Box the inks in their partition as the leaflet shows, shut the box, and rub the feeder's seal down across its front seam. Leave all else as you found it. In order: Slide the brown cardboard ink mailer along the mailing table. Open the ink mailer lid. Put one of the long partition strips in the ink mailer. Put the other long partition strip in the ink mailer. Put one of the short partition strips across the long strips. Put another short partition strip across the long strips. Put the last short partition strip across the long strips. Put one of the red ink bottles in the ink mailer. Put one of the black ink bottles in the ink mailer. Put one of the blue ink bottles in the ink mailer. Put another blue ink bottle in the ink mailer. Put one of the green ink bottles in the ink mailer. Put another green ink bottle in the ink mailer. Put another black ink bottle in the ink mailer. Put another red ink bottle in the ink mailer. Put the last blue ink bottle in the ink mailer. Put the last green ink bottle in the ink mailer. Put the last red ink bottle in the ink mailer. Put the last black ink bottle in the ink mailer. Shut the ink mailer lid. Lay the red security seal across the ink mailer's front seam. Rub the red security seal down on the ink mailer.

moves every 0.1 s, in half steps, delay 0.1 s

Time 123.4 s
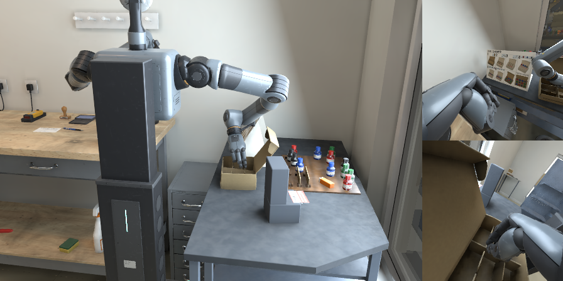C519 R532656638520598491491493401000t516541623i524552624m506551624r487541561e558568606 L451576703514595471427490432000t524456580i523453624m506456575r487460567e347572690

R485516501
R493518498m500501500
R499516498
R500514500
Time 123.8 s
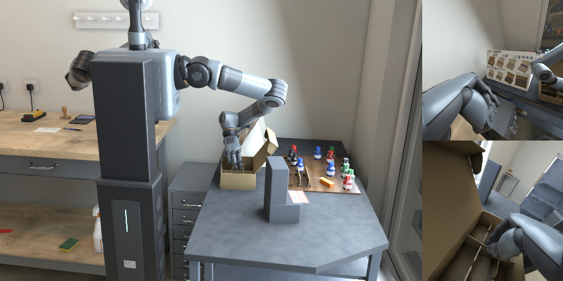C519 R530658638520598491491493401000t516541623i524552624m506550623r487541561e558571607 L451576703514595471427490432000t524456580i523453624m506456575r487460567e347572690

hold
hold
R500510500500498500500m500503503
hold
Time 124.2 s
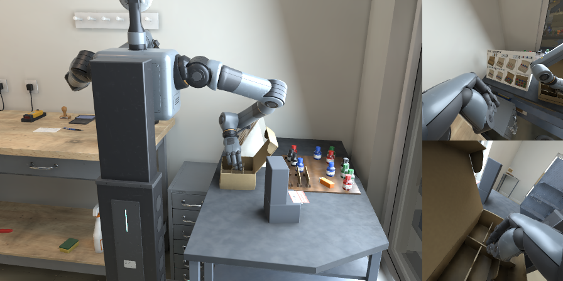C519 R530659638520598491492493401000t517541623i524552624m506548621r487541561e557571607 L451576702514595471427490432000t524456580i523453624m506456575r487460567e347572690

hold
R500488500
R502464499500502500500
R512428498500510500500t500500499i500501500m500504501r500500501
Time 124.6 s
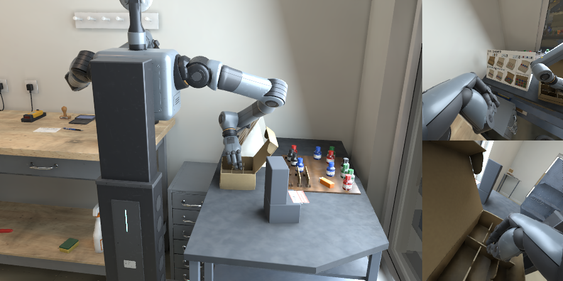C519 R530656639520598491491493401000t517541623i524552624m506551624r487541561e558568607 L451576703514595471427490432000t524456580i523453624m506456575r487460567e347573690

R522398496500516500500t500494500i501506500m500508501r500499504
R534380494499524498500t500490501i501509500m500510501r500499505
R542374493499530498500i501508500
R551372495499536498500m500504500r500500502
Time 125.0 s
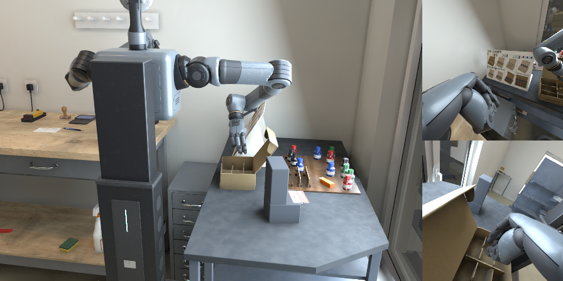C519 R536631637519598489475494403011t517533623i525560624m506560625r487540566e560543602 L451576702514595471427490432000t524456580i523453624m506456575r487460567e347572690

R557376494500540500500m500502500
R573390495502552499500
R587408494501564497500
R604440493501574497500
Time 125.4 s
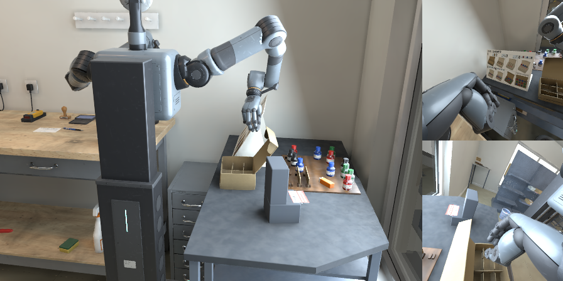C519 R551608636515597483440495420014t517531624i525562624m506562625r487540566e547510601 L451576703514595471427490432000t524456580i523453624m506456575r487460567e347572690

R610478488501576497500
R612520488501576497500
R609554489502574495500
R593584488501566496500
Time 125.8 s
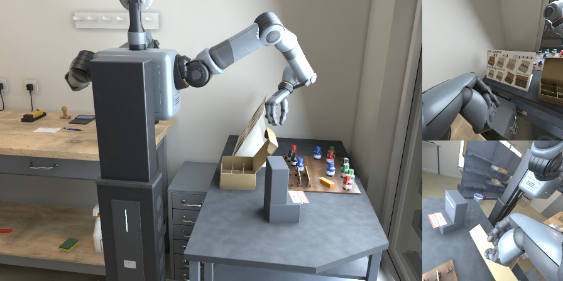C519 R577611634504598479404498471014t517531624i525562624m506562625r487540566e551516600 L452576703514595471427490432000t524456580i523453624m506456575r487460567e347572690

R575608490501554497500
R557624494501542497500
R547630496501536496500
R541628496501530496500
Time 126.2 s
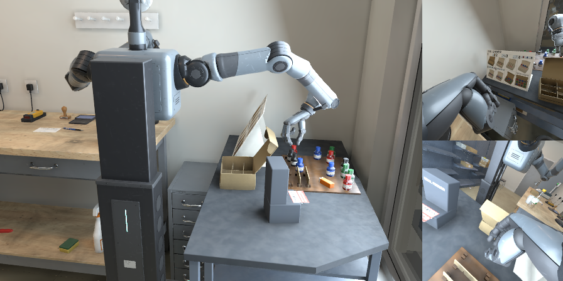C519 R589634632499598479400498500014t517531624i525562624m506562625r487540566e560544599 L451576702514595471427490432000t524456580i523453624m506456575r487460567e347572690

R535618496501526497500
R521592499501516497500
R509562501501506497500
R501532502
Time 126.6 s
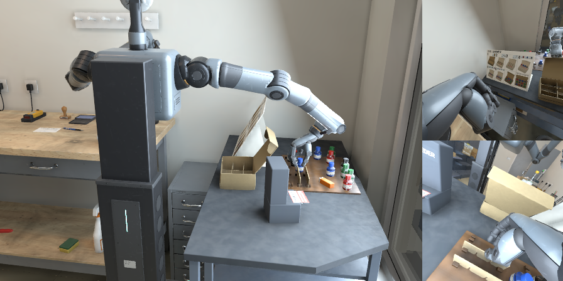C519 R594654632496598480401499513014t517531624i525562624m506562625r487540566e559564603 L452576703514595471427490432000t524456580i523453624m506456575r487460567e347572690

R498512501499500498500
hold
hold
hold
R501514502
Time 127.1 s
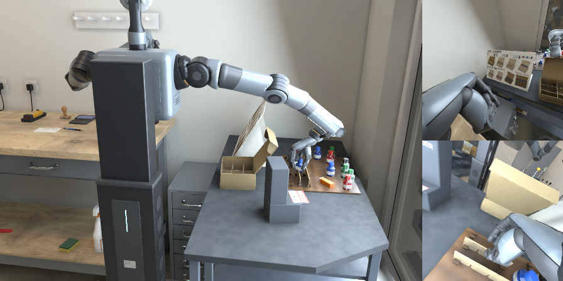C519 R594655632497598480401500513014t517531624i525562624m506562625r487540566e559565603 L451576703514595471427490432000t524456580i523453624m506456575r487460567e347572690

R501528502
R499532503
R500528500t500504500i500498500m500497500
R500516500t500506500i500496500m500495500
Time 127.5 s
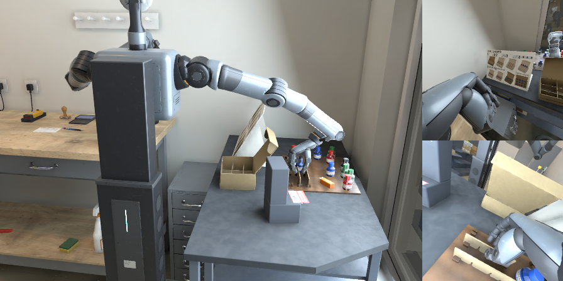C519 R594661632497598480401500513013t517532624i525562624m506562625r487540566e557572606 L451576703514595471427490432000t524456580i523453624m506456575r487460567e347572690

Ri500496500m500495500
Rt500505500i500495500m500495500
Rt500505500i500495500m500495500
R500500500t500505500i500495500m500495500
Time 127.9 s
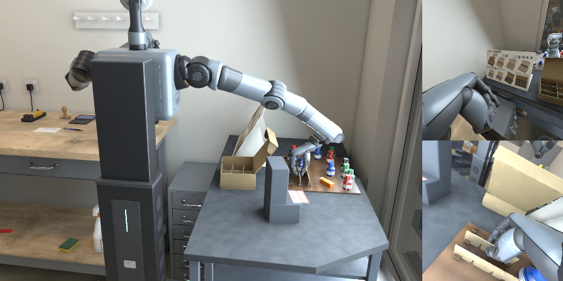C519 R594662632497598480401500513002t517538624i524557625m506556625r487540566e557572607 L451576703514595471427490432000t524456580i523453624m506456575r487460567e347572690

Rt500501500i500498500m500499500
Rt501505498i500499499m500498498r500500499
R500500500t501508497i500498499m500497498r500500497
R500488500t501507497i500498499
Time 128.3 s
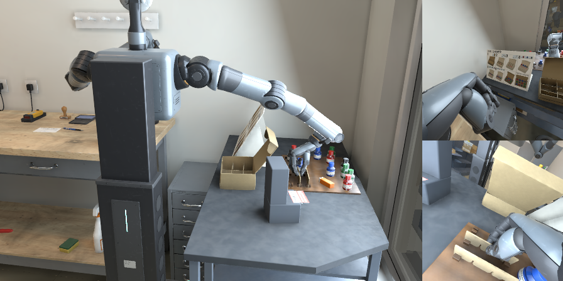C519 R594662632497598480401500513000t517539624i524555625m506555625r487540565e557572607 L451576703514595471427490432000t524456580i523453624m506456575r487460567e347572690

R500470500t501507498i500496499m500495498r500500497
R497444499r500500497
R494420500500496500500r500500497
R482396502500490500500
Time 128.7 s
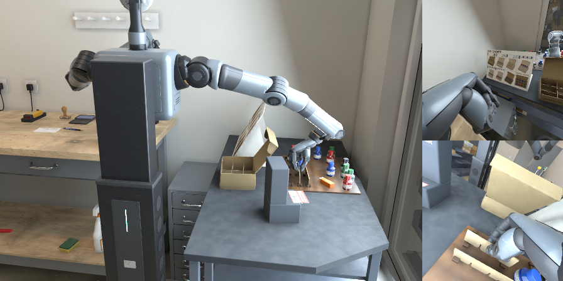C519 R594651633498598480401500512000t517539624i524555625m506554625r487540561e559561602 L451576703514595471427490432000t524456580i523453624m506456575r487460567e347572690

R470378506500484500500m500497499r500501498
R465370508500480500500
R463368509499478503500
R459368510499476503500r500501498
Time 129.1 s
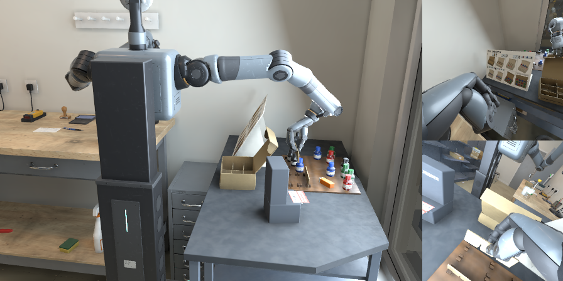C519 R587624634502598479400501498000t517539624i524555625m506554625r487541559e558533599 L451576702514595471427490432000t524456580i523453624m506456575r487460567e347572690

R453372512501474502500e457382511
R440380515501466502500
R424392519499456503500
R402420522499442503500
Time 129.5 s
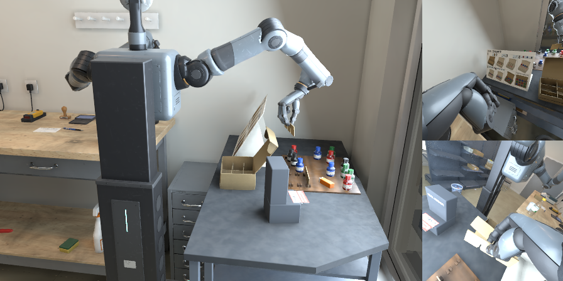C519 R576601637506598480403501477000t517539624i524555625m506554625r487542558e547509601 L451576703514595471427490432000t524456580i523453624m506456575r487460567e347572690

R387456528501432502500
R383506529501430502500
R389548529499434503500
R411578523499446503500
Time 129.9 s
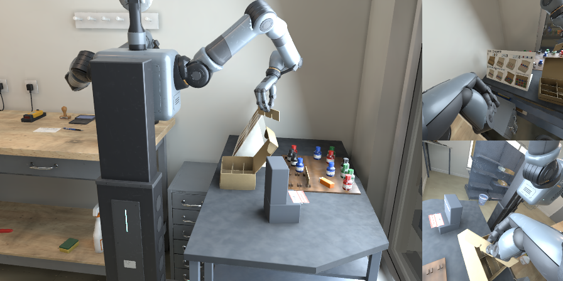C519 R552596642515598485425501433000t517539624i524555625m506554625r487542558e543504602 L451576702514595471427490432000t524456580i523453624m506456575r487460567e347572690

R433594520501458502500
R453590512501470502500
R471576508503482501500
R477566506503488501500
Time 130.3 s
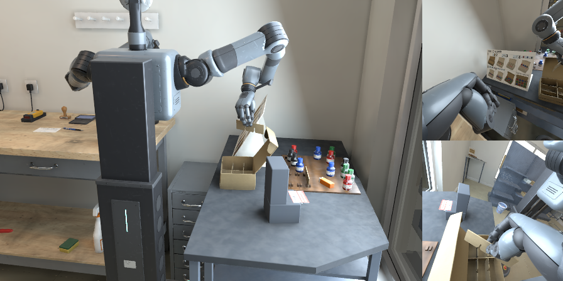C519 R539614646518598488448499415000t517539624i524555625m506554625r487542558e558534600 L451576703514595471427490432000t524456580i523453624m506456575r487460567e347573690

R473566507502486499500
R467584509502482499500
R465600510500480500500
R473588507500486500500
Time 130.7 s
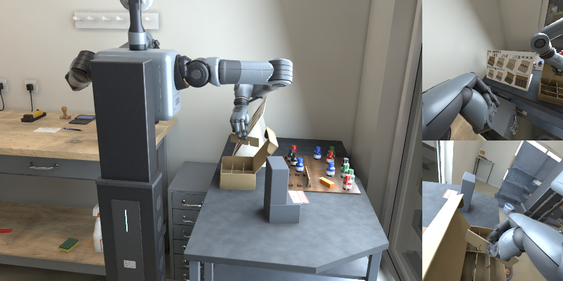C519 R532634648519598491460500409000t517539624i524555625m506554625r487542558e560559603 L451576702514595471427490432000t524456580i523453624m506456575r487460567e347573690

R486560503500492500500
R496530499
R497510499
hold
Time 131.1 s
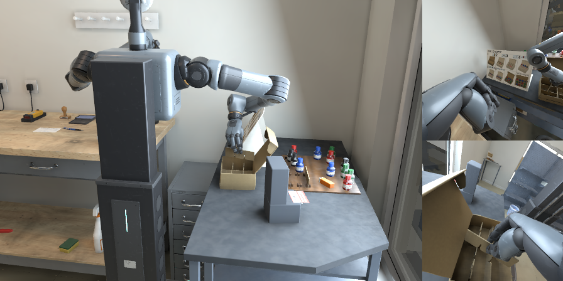C519 R531643648519598492463500407000t517539624i524555625m506554625r487542558e559566605 L451576702514595471427490432000t524456580i523453624m506456575r487460567e347572690

hold
hold
R496514501493496505500e497512516
R491528503486488507500t500506498e495524534
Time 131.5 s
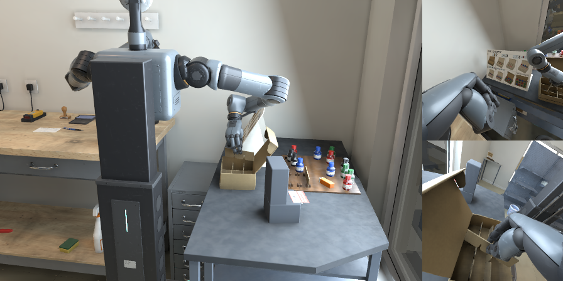C519 R530644648518598490464497407000t517539624i524555625m506554625r487542558e558567606 L451576702514595471427490432000t524456580i523453624m506456575r487460567e347572690

R493532505489480504500r500500501e496518537
R499528504496474501500t500505499i500497499e498506530
R501520504500470500500r500500502e499502522
R501514502502470499500
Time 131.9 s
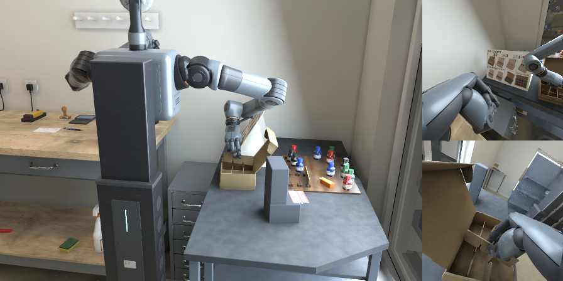C519 R530650649518598488478492403000t516539624i524555625m506554625r487542559e558570612 L451576703514595471427490432000t524456580i523453624m506456575r487460567e347573690

R501510502502474499500m500498499
R501510502500478500500r500499501
R499516503500486500500
R498526501
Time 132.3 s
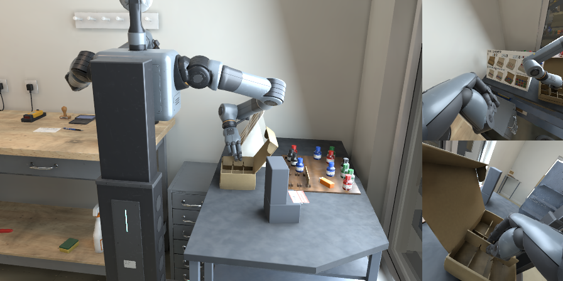C519 R530652650520598492497492400000t516539624i524555625m506554625r487541560e557571614 L451576702514595471427490432000t524456580i523453624m506456575r487460567e347573690

R500530500
R502528499
R499526498
R499524498
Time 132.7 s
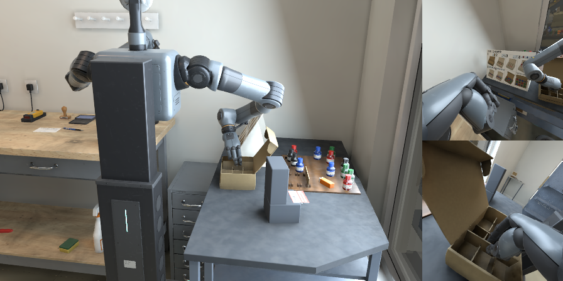C519 R530659650520598492498492400000t516539624i524555625m506554625r487541560e556575615 L451576703514595471427490432000t524456580i523453624m506456575r487460567e347573690

R498522501
R498520501
R500512500
hold
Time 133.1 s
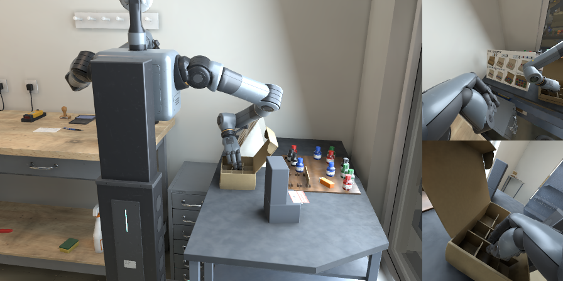C519 R530663650520598492498492400000t516539624i524555625m506554625r487541560e555577616 L451576703514595471427490432000t524456580i523453624m506456575r487460567e347573690

hold
hold
hold
Rt500502499i500499499m500499499
Rt500499500i500499500m500499500
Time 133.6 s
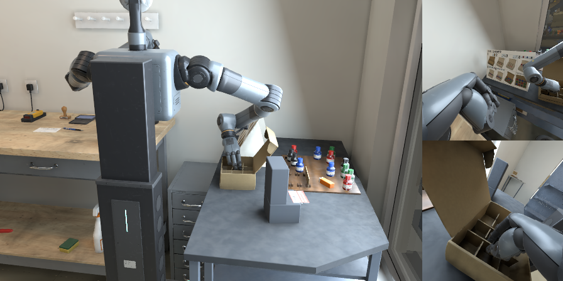C519 R530663650520598492498492400000t516539624i524555625m506554625r487541560e555577616 L451576703514595471427490432000t524456580i523453624m506456575r487460567e347573690

Ri500501500m500501500
Rt500499500i500502500m500502500
Rt500498500i500503500m500503500
Rt500497500i500503500m500503500
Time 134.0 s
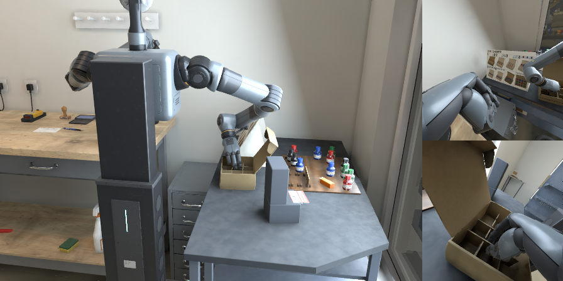C519 R530663650520598492498492400002t516537624i524557625m506556625r487541560e555577616 L451576703514595471427490432000t524456580i523453624m506456575r487460567e347573690

R500500500t500494500i500505500m500505500r500500502
Rt500496500i500503500r500499504
Rr500499505
hold
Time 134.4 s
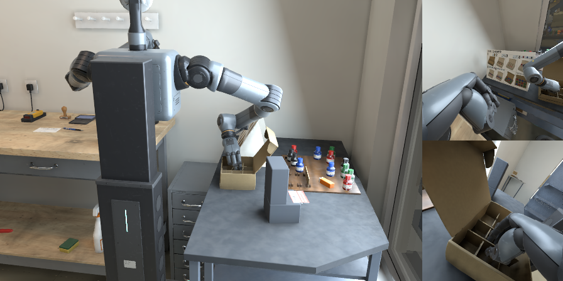C519 R530663650520598492498492400012t516532624i525561625m506561625r487540564e555577616 L451576703514595471427490432000t524456580i523453624m506456575r487460567e347573690

Rr500500502
hold
R500488500r500500501
R500468500
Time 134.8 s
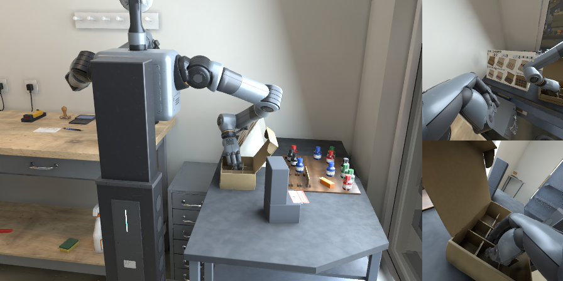C519 R530663650520598492498492400012t516532624i525561625m506561625r487540566e555577616 L451576703514595471427490432000t524456580i523453624m506456575r487460567e347573690

R506440498501504497500t501499500i500501500m500501500
R514412493502510493500
R526392484505524485500
R542382475510538480500
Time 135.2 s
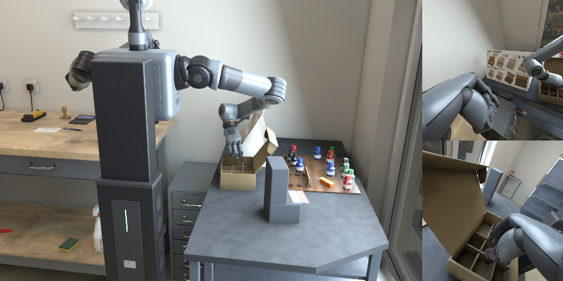C519 R534642648527596493485497401014t517531624i525562625m506562625r487540567e559564611 L451576703514595471427490432000t524456580i523453624m506456575r487460567e347573690

R554380468512548474500
R561380470511552473500
R572388483511554477500
R591402499512556481500
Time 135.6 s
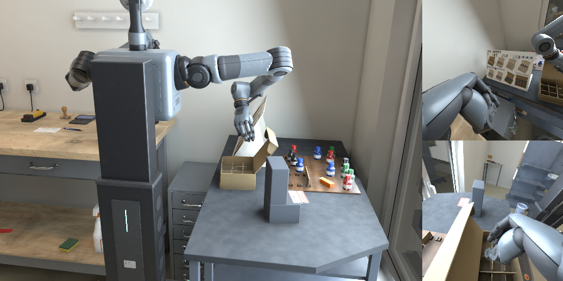C519 R549617643540591489449512415014t517531624i525562625m506562625r487540567e557531602 L451576702514595471427490432000t524456580i523453624m506456575r487460567e347573690

R609430521513556489500
R623462541515550499500
R631492558513542508500
R632518566513536512500
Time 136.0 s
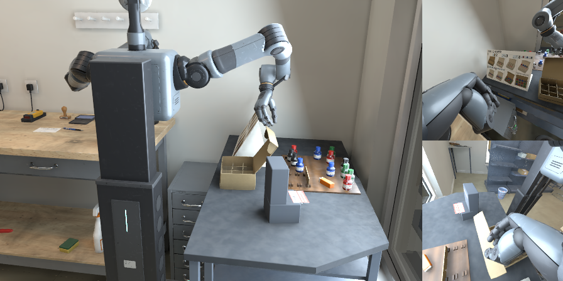C519 R571609651536592485425519437014t517531624i525562625m506562625r487540567e556526601 L451576702514595471427490432000t524456580i523453624m506456575r487460567e347573690

R621536559512534515500
R605548543512532515500e518614551
R590556527514534514500e508582563
R576572494515538514500e500562547
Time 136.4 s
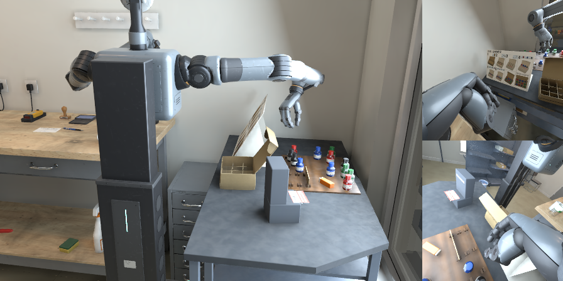C519 R597620660517598487407512465014t517531624i525562625m506562625r487540567e560550612 L451576703514595471427490432000t524456580i523453624m506456575r487460567e347572690

R562586459516544515500e495560521
R538596421515544514500e498554475
R517598398515542512500e496540440
R504592390514538510500e494530428
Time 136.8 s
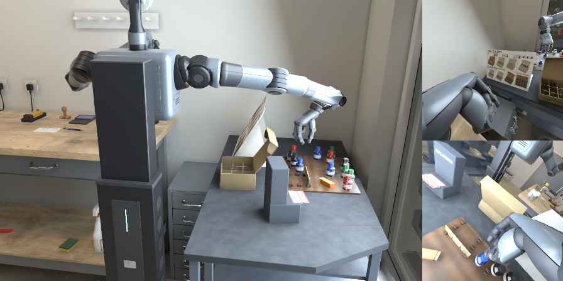C519 R604637646505600494400505494014t517531624i525562625m506562625r487540567e560562609 L452576703514595471427490432000t524456580i523453624m506456575r487460567e347573690

R497582401513534508500e491534438
R496568434508524506500
R496552465503512503500
R499530490
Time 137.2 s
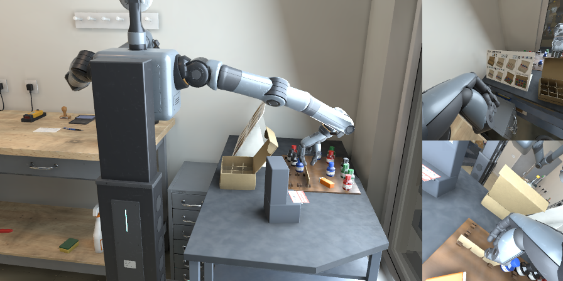C519 R603652631500600500401500512014t517531624i525562625m506562625r487540567e558570601 L451576702514595471427490432000t524456580i523453624m506456575r487460567e347572690

R499512498
hold
hold
hold
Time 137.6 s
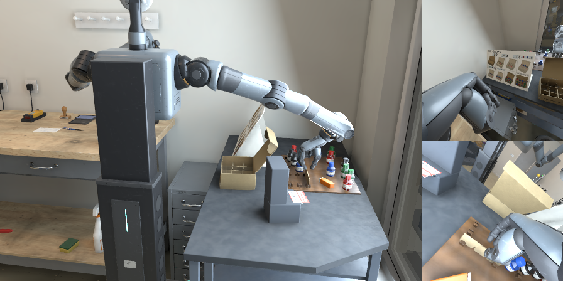C519 R603654631500600500401500512014t517531624i525562625m506562625r487540567e557571601 L451576702514595471427490432000t524456580i523453624m506456575r487460567e347572690

hold
hold
hold
hold
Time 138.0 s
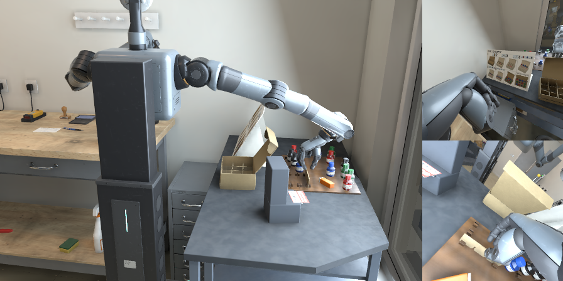C519 R603654631500600500401500512014t517531624i525562625m506562625r487540567e557571601 L451576703514595471427490432000t524456580i523453624m506456575r487460567e347572690

R498516501502502499500
R498532501
R498536501
R501530502t500505500i500497500m500496500
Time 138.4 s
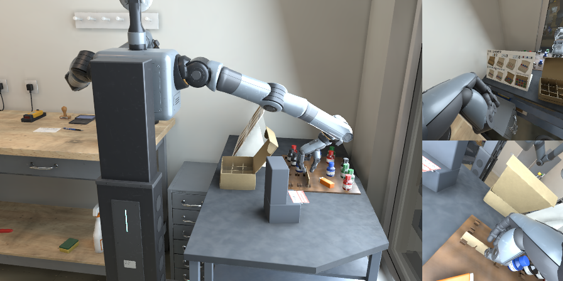C519 R603659631500600501401500513014t517531624i525562625m506562625r487540567e556575604 L451576702514595471427490432000t524456580i523453624m506456575r487460567e347572690

R500518500t500507500i499495500m500494500
Rt500507500i499494500m500494500
R499500498t500507500i499494500m500494500
R499498498t500505499i499494499m500494499
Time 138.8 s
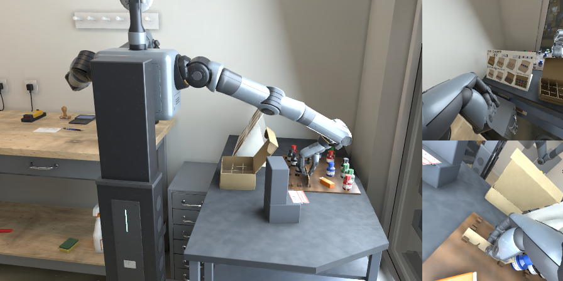C519 R603661631500600500401500513001t517538624i524556625m506556625r487540567e555578606 L451576703514595471427490432000t524456580i523453624m506456575r487460567e347572690

R500486500t500505498i500498499m500498498
R501470502t501508497i500498499m500497498r500500497
R499444503i500498499m500498498
R493420509500498500500i500496499m500496499r500500497
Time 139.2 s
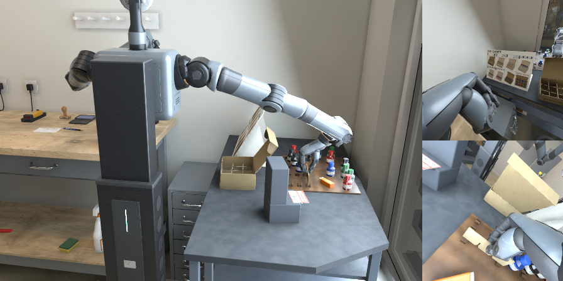C519 R603655631500600500401500513000t517540624i524555625m506555625r487540564e557571601 L451576703514595471427490432000t524456580i523453624m506456575r487460567e347572690

R480398526500490500500r500500497
R465388546500484500500
R461382558500482500500r500500497
R460380561501482502500
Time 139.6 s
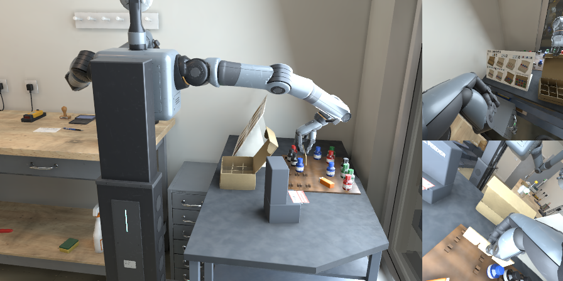C519 R597632640501600500400501503000t517540624i524555625m506554625r487540561e559549596 L451576702514595471427490432000t524456580i523453624m506456575r487460567e347572690

R458380562501480502500
R455382558501478502500r500501498
R445384555501474502500
R431392552501466502500
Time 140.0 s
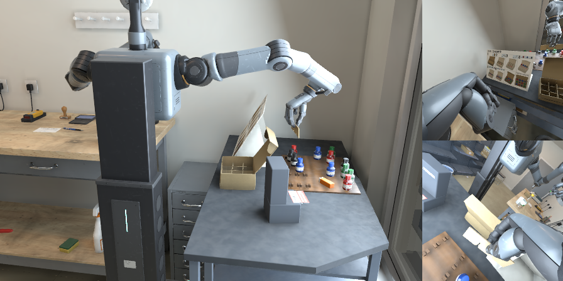C519 R587606653501600500401501486000t517540624i524555625m506554625r487541559e557529600 L451576702514595471427490432000t524456580i523453624m506456575r487460567e347572690

R408410541498454501500
R387434529500446500500
R374470511501438502500
R371506489501434502500
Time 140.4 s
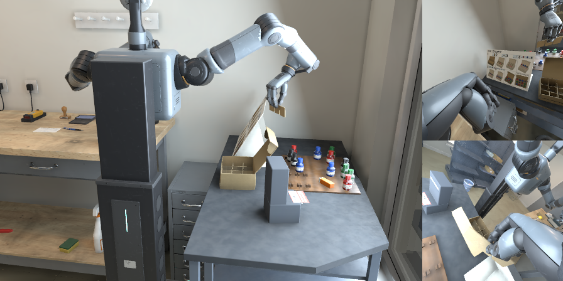C519 R564592659501600500414501449000t517540624i524555625m506554625r487541558e547509606 L451576703514595471427490432000t524456580i523453624m506456575r487460567e347572690

R384544467501440502500
R402572450501448502500
R421592439499458503500
R436602434501466502500
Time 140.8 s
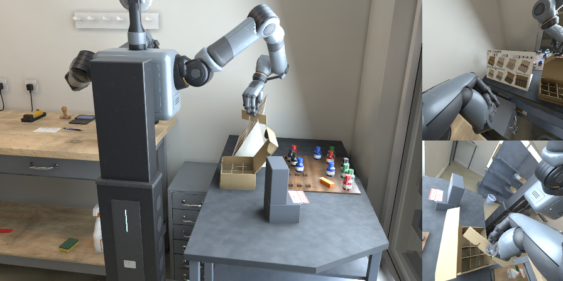C519 R542606649501600500441501420000t517540624i524555625m506554625r487541558e545506605 L451576702514595471427490432000t524456580i523453624m506456575r487460567e347572690

R448608431501472502500
R456608431501476502500
R461606433501480502500
R465598438500482500500
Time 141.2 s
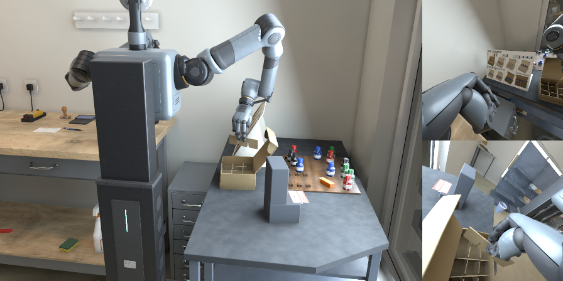C519 R531633633500600500458500409000t517540624i524555625m506554625r487541558e552518604 L451576703514595471427490432000t524456580i523453624m506456575r487460567e347572690

R475578458500488500500
R486554479500494500500
R496528495
hold
